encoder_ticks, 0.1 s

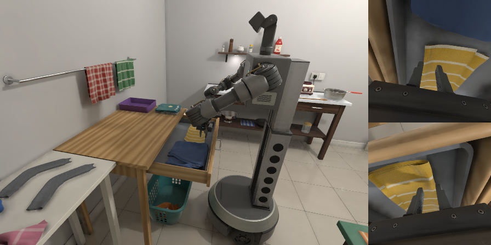R joints 32 52 -63 114 -59 -26 39, 366 -238 53, 8 37 -92, -100 2 -7, 28. L joints 57 10 -97 101 -61 -36 76, 369 -27 55, 6 -31 -95, 100 -2 7, 28. Torso joints 764. Base. Camera 280 1171 714, 18 -89 -42, -98 -21 2
2411,2640,1326,3341,1378,1754,2488,28,2699,2165,947,3192,1352,1642,2910,28,764,0,0,2048

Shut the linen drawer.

2436,2657,1331,3403,1328,1760,2561,28,2724,2160,962,3248,1291,1649,2993,28,764,0,0,2048
